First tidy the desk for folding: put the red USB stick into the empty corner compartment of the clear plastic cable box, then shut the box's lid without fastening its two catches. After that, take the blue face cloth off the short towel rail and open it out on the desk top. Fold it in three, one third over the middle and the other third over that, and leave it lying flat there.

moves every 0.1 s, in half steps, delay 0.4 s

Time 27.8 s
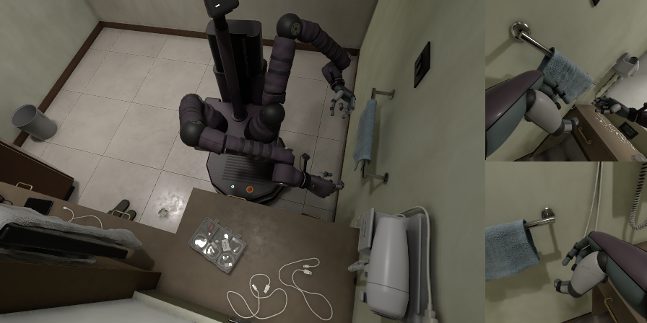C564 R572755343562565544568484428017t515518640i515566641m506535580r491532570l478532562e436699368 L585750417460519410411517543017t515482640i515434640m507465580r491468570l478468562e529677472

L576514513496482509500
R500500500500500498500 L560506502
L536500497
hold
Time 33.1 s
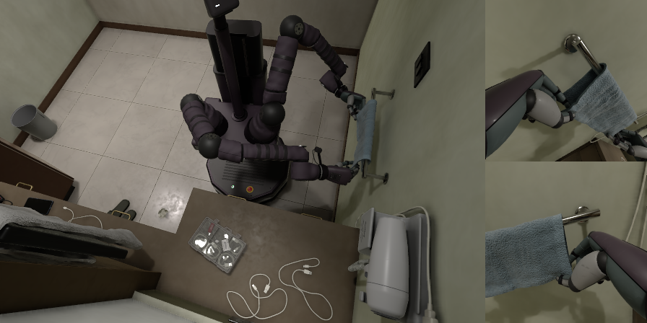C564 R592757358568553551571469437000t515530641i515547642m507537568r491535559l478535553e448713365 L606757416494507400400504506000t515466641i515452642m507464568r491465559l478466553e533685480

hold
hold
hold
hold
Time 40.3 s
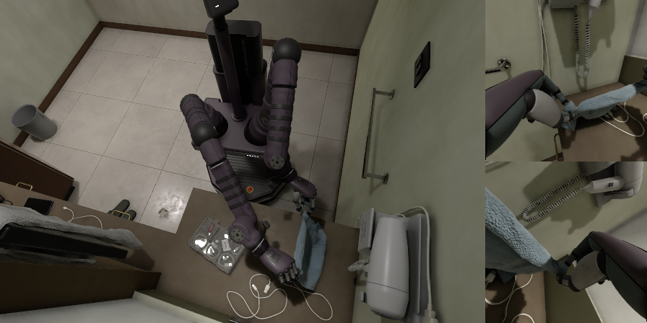C564 R516749249531575441578444470000t515531641i515548643m507537565r491537558l477535552e445700371 L533750306504581442407524527000t514465641i515452642m507462566r491464558l477465552e522658418

R416570519523502524500 L415574521506484519500
R416568517521500524500 L415574521506484519500
R416570519522500526500 L415574523506484519500
R416570519524500526500 L415574523506484519500e499586372
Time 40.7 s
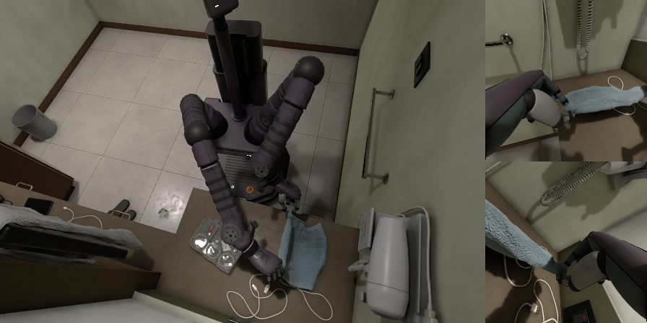C564 R503762252519585451584460464000t516531641i515547642m507537565r491537558l477535552e439698370 L519761309500583445403513519000t514465641i515452642m507462566r491464558l477465552e539664403

R420568518523502524500 L417574523506484517500e486584380
R430558516518502521500 L428564519505486515500
R444546513516502517500 L444552515505490513500
R463526509 L465532511
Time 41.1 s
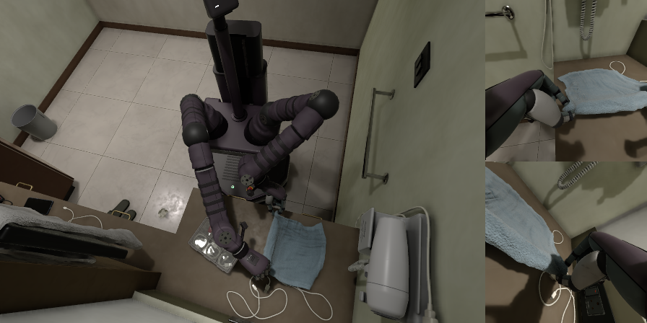C564 R490774255507592461589476460000t516531641i515547642m507537565r491537558l477535552e437698369 L506773313496585447401502511000t514465641i515453642m507462566r491464558l477465552e550679379

L481516508
hold
L496502503
hold
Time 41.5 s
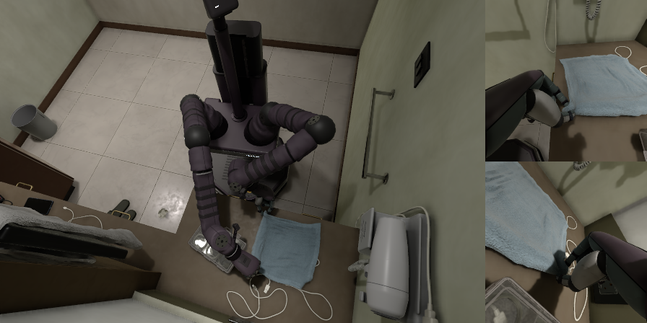C564 R479783257496596471590490458000t516531641i515547642m507537565r491537558l477535552e438701368 L494783315493585449400493503000t514465641i515453642m507462566r491464558l477465552e547690363

hold
Ri504477488 Lt503476491i505522488
Rt501517494i503486492m500499502r500498503l501499503 Lt502485494i503513492m500501502r500501503l501501503
Rt499503498i500502497m500499505r500496508l501497507 Lt501500498i501498497m499502509r500504508l501503508
Rt498495499i499512499m500499512r500499508l501498506 Lt501510499i500489499m499501509r500502509l500502508
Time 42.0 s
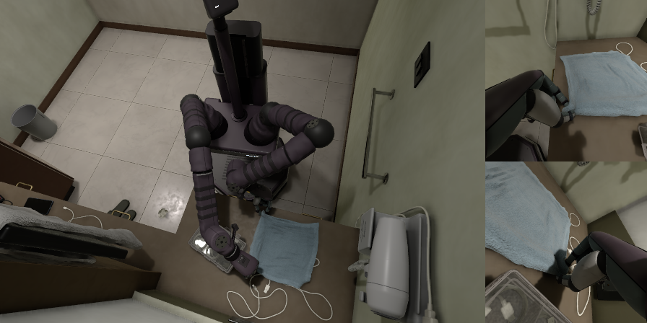C564 R477785258495596472590493458000t516531641i515547642m507537565r491537558l477535552e439702368 L493784316492586449400492503000t514465641i515453642m507462566r491464558l477465552e546692361

Rt498492500i499511499m500499507r500499507l500499506 Lt500511500i500489500m500501505r500501507l500501506
Rt499492500i500509500r500499505l500499505 Lt499510500i499490501m500500503r500501505l500501504
Rt500497500i500503500m499500503 Lt500503500i500497500m500500503
Li500501500
R496496503t500493500i500506500m500500503 L498498502t500506500i500494500m500500503
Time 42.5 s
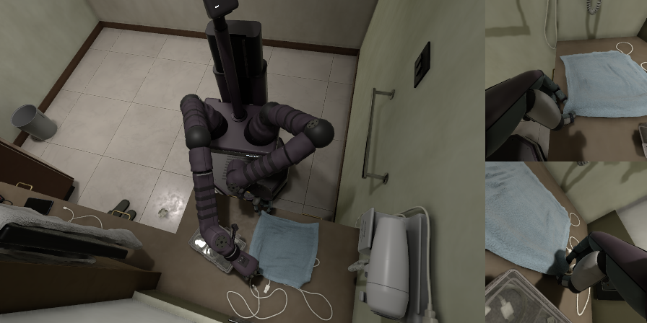C564 R477785257495596472590493458001t515529640i515555641m507536575r491534566l478533558e439702368 L493785316492586449400492503001t515471639i515445640m507464574r491467566l477467560e546692361

R490494502t500491500i500509500m500500502 L493494507t500509500i500491500
R481488498 L489490515500498500500m500501502
R473480495 L480482524
R467468490 L479472529
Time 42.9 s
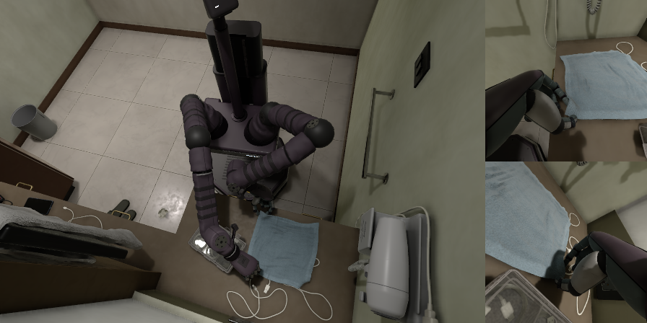C564 R477784258495596472590493458009t515523640i515561641m506535578r491532570l478532563e439702368 L493785316492586449400492503009t515477640i515439641m507464577r491468570l478468563e546692361

R469450488 L482452532
R477436486 L489438529e501464535
R485436489 L495436524e506464540
R492446491 L499448516
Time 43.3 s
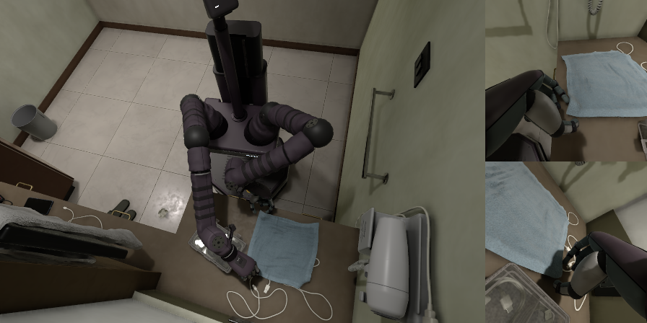C564 R474783257495596472590492458022t515515640i515570641m506535580r491532570l478532563e438701368 L491783318492586449400492502022t515485640i515430641m507465580r491468570l478468563e545691361

R495466495 L500466510
hold
hold
hold
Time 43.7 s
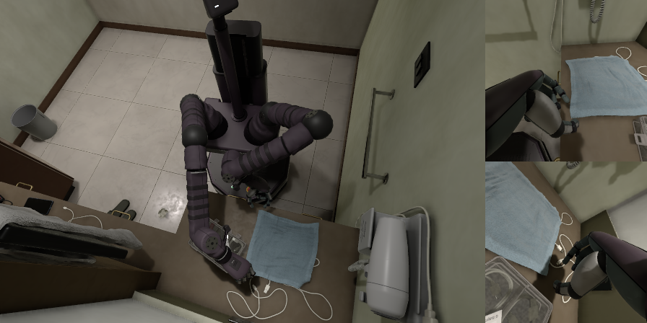C564 R471774255495596472590492458022t515515640i515570641m506535580r491532570l478532563e436700368 L490774322492586449400492502022t515485640i515430641m507465580r491468570l478468563e545686365

hold
hold
hold
hold
R501496504 L501498504
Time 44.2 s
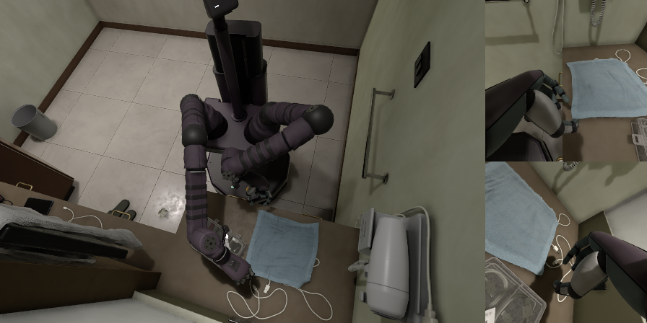C564 R470771254495596472590492458022t515515640i515570641m506535580r491532570l478532563e436700368 L490771323492586449400492502022t515485640i515430641m507465580r491468570l478468563e545684369

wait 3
R502498502t500499500 L502500502t500501500
R519500502496496503500i500501500 L517500494500502500500i500499500
R543502502491494506500t500499500 L540500486500506500500t500501500
R580506502484488511500 L572502473498510500500e542478567
R608510501476484515500 L599502464498512498500e547470593
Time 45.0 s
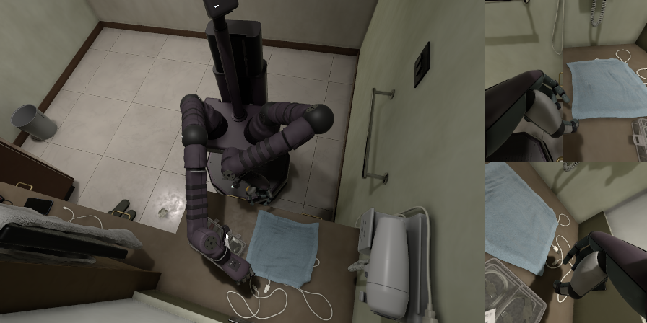C564 R471771254495596472590492458022t515515640i515570641m506535580r491532570l478532563e436700368 L490771323492586449400492502022t515485640i515430641m507465580r491468570l478468563e545683369

R626512499473482518500 L616504456496512499500e541464604
R632512498471480518500t500501500i500499500 L623504455496514499500e528464607
R632514498469480517500 L623508453496514499500
R632516496468480515500 L623512455497514496500
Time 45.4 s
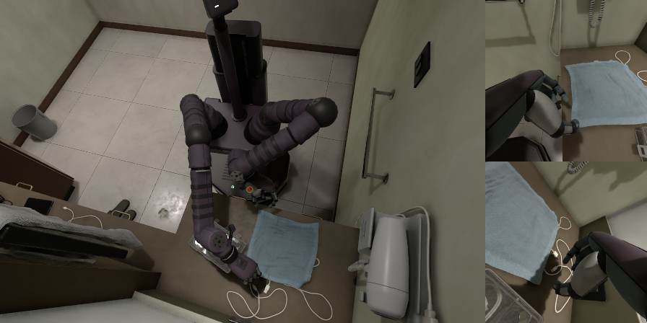C564 R478771254492594467592494462024t515514640i515571641m506535580r491532570l478532563e439700368 L497772320490586449400492505023t515486640i515430641m507465580r491468570l478468563e549681374

R629520494466480513500 L623514453497512496500
R629522494465480511500 L622518455499510494500e520500537
R629526492463480509500 L622520455499510494500e531514520
R625526491463480509500 L618522456499508494500e541526510
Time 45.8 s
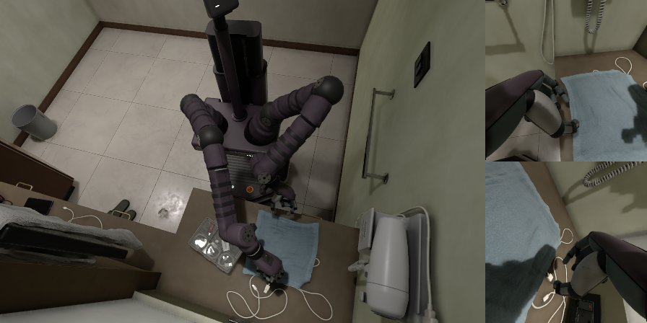C564 R500773252488587451596498473023t515515640i515570641m506535580r491532570l478532563e449706369 L517773312486585449401492513023t515486640i515429641m507465580r491468570l478468563e555676391

R608522490467484507500 L603520463499508494500e540526506
R584516493475486505500 L580518472
R553508498484492501500 L549510482
hold
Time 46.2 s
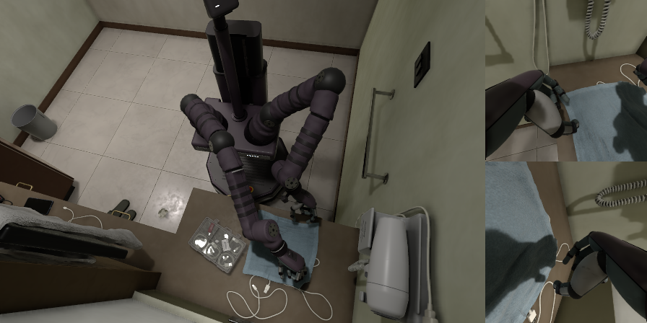C564 R521777250489575435599501484022t515515640i515570641m506535580r491532570l478532563e458716370 L536776304485585449402495519023t515486640i515429641m507465580r491468570l478468563e557675398

R509500502496498501500 L508498498
hold
hold
hold
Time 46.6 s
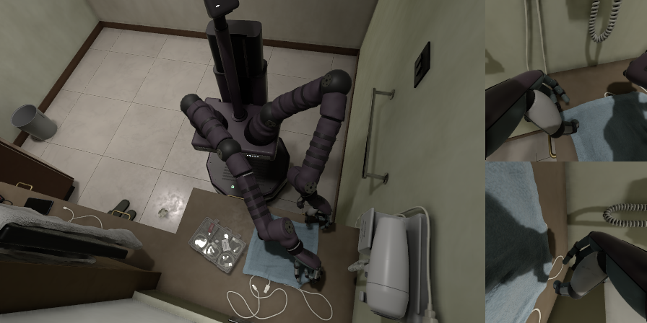C564 R534779248491565425599502490022t515515640i515570641m506535580r491532570l478532563e463730368 L549780299485585449403496522023t515486640i515429641m507465580r491468570l478468563e563678399

hold
R497510505 L496508501
R495522505 L494520499
R495536505 L491534498
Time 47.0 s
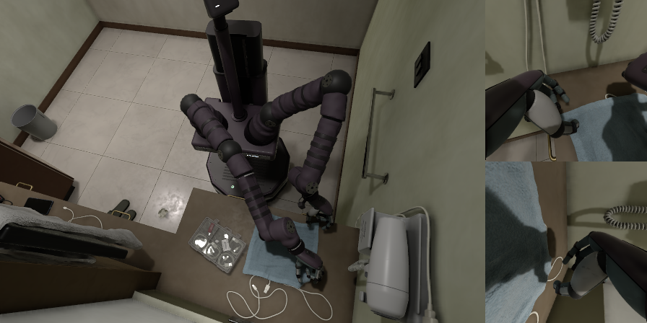C564 R535779247491564424600502491022t515515640i515570641m506535580r491532570l478532563e464732368 L550779299486585449403497522023t515486640i515429641m507465580r491468570l478468563e563679399

R495542503 L493540497
R496538503 L494536499498500498500
R496530503 L496528501
hold
hold
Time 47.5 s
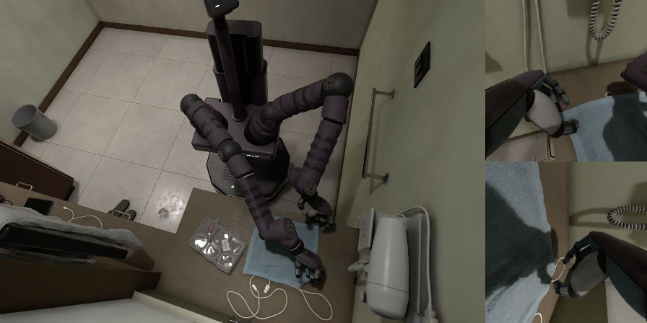C564 R535782248491564424600502491022t515515640i515570641m506535580r491532570l478532563e463732368 L549782299486585449403497522023t515486640i515429641m507465580r491468570l478468563e565681397

L500500502500500500500
hold
Rt501499500
hold
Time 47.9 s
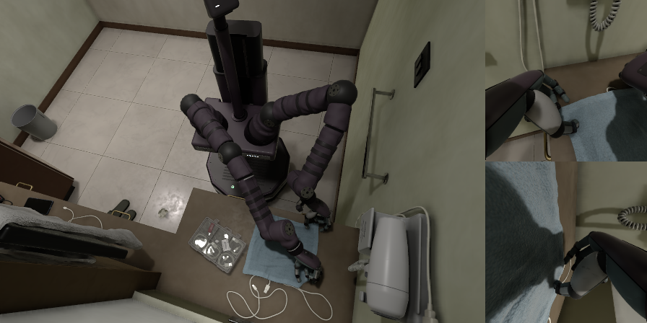C564 R535788248491564424600502491022t515515640i515570641m506535580r491532570l478532563e463735367 L548788298486585449403497522023t515486640i515429641m507465580r491468570l478468563e568686394

L498498502
R496500503
R496502503 L498500502
R496504503 L498502502
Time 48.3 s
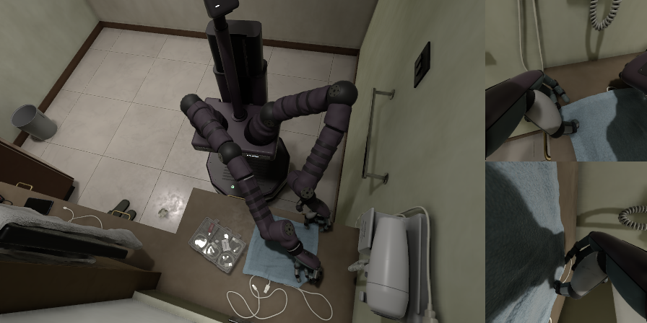C564 R535788248491564424600502491023t515515640i515570641m506535580r491532570l478532563e463735367 L549788298486585449403497522024t515486640i515429641m507465580r491468570l478468563e569686393

R498504502
R498504502
R498504502 L498500502
Rt501504500i500495500 Lt500495500i500505500
R496504503t501505500
Ri500495500 Li500505500
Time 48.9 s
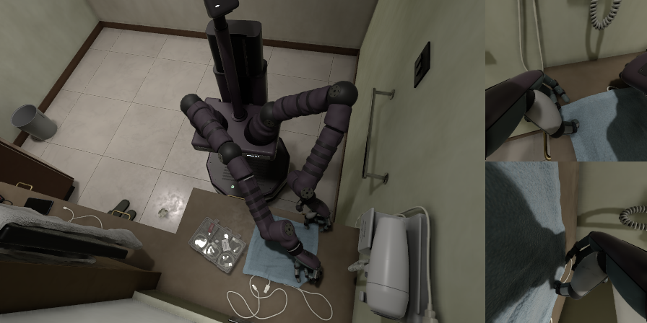C564 R535789247491564424600502491023t514515639i515570641m506535580r491532570l478532563e463735367 L549788298486585449403497522024t515486640i515429641m507465580r491468570l478468563e569686393

Rt502504500i500495500 Lt499496500i500505500
Rt502504500i500495500 Lt499496500i500505500
Rt502504500i500494500 L500502502t499496500i500505500
Rt502499500i500494500 Lt499495500i500505500
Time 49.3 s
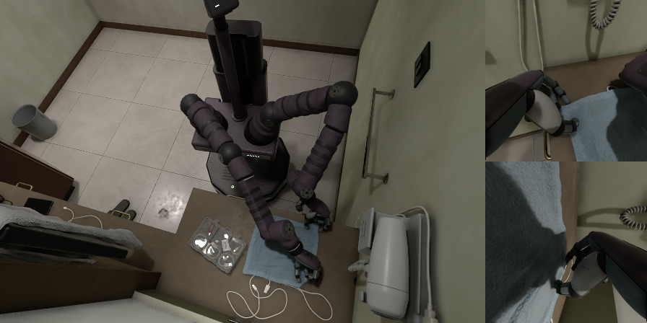C564 R535789247491564424600502491018t513517639i515565641m506535580r491532570l478532563e463736367 L548788298486585449403497522018t516483640i515434641m507465580r491468570l478468563e569686393

Ri500494500 L500500502t499495500i500505500
R498504502i500494499 Lt499495500i500505500
R496506503i500494499 Lt499494500i500506500
R496506503i500494499 Lt499494500i500506500
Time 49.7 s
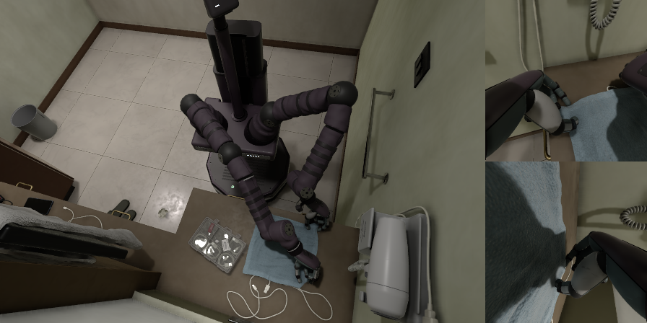C564 R534789247491564424600502491013t513519639i515559641m506535580r491532570l478532563e463736367 L548788298486585449403497522013t516480640i515439641m507465580r491468570l478468563e569686393

Ri500495500 Lt499494499i500506499
R496506503i500495500 L500502502t498493499i499506499
Ri500495500 Lt498493499i500506499
R496508503i500494500 L500500502i500505500
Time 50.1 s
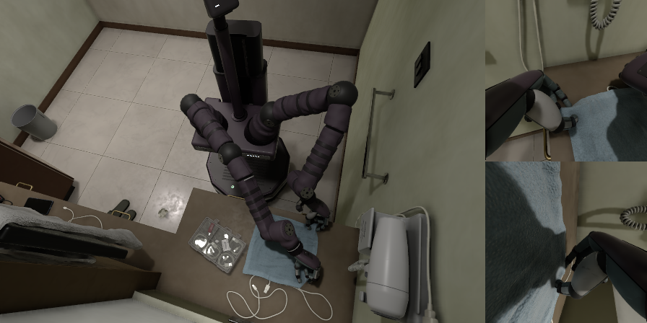C564 R535789247491564424600502491011t512518639i515553641m506535580r491532570l478532563e463736367 L548788298486585449403497522005t517476640i515446641m507465580r491468570l478468563e569686393

Ri501494499 Lt498500500i500505500
Rt503505500i501495498 Li500506500
Rt503513498i502488494m500500497r500500498l500500498 Lt499494499i501505498
Rt504520497i504482491m500500496r500500496l500500497 Lt499485496i502511494m500500497r500499498l500499498
